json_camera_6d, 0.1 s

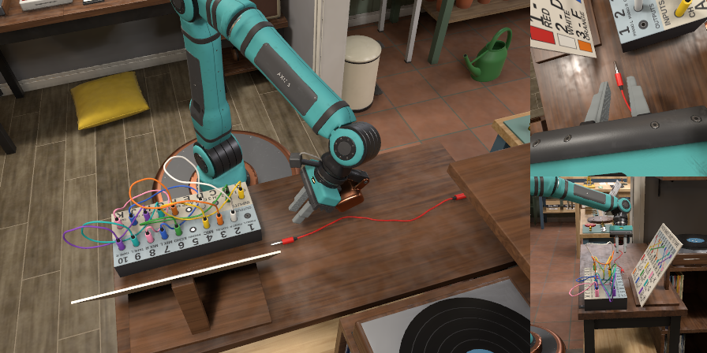R 73 83 1027, -48 66 57, -20 -72 66, 25. Camera 1726, -6 -67 -74
{"arm": {"position": [0.073, 0.083, 1.027], "rotation": [-0.852, -0.201, -0.483, -0.204, -0.723, 0.660], "gripper": 0.025}}

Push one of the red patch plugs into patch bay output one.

{"arm": {"position": [0.081, 0.099, 1.039], "rotation": [-0.817, -0.206, -0.539, -0.256, -0.708, 0.658], "gripper": 0.025}}
